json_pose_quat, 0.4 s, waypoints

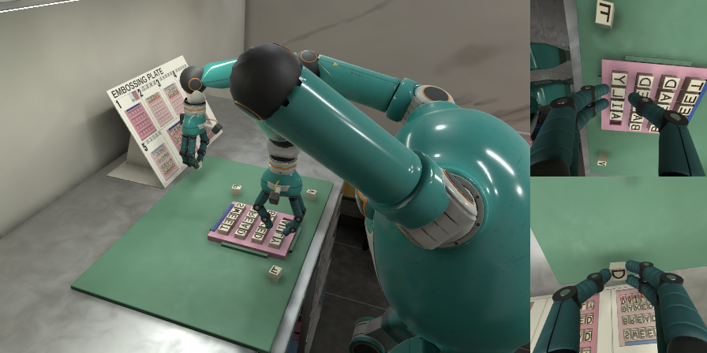R 656 -114 69, 0 0 -100, 9 100 0, 19, tips 0 -18 146, 12 18 147, -12 17 147. L 344 89 72, -2 0 -100, 100 4 -2, 26, tips 0 22 145, 12 -21 147, -12 -21 146. Base. Camera 160 813 635, 25 -82 -51, -94 -33 6
{"right": {"position": [0.656, -0.114, 0.069], "rotation": [0.001, 0.046, 0.999, -0.001], "gripper": 0.019, "thumb": [0.000, -0.018, 0.146], "index": [0.012, 0.018, 0.147], "middle": [-0.012, 0.017, 0.147]}, "left": {"position": [0.344, 0.089, 0.072], "rotation": [0.006, -0.694, -0.720, 0.007], "gripper": 0.026, "thumb": [0.000, 0.022, 0.145], "index": [0.012, -0.021, 0.147], "middle": [-0.012, -0.021, 0.146]}, "base": [0.000, 0.000, 0.000]}

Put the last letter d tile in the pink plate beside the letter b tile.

{"right": {"position": [0.563, -0.077, 0.076], "rotation": [0.002, -0.203, 0.979, 0.001], "gripper": 0.004, "thumb": [0.000, -0.007, 0.142], "index": [0.012, 0.009, 0.144], "middle": [-0.012, 0.007, 0.144]}, "left": {"position": [0.347, 0.123, 0.074], "rotation": [0.002, -0.694, -0.720, 0.002], "thumb": [0.000, 0.022, 0.146], "index": [0.012, -0.021, 0.146]}}
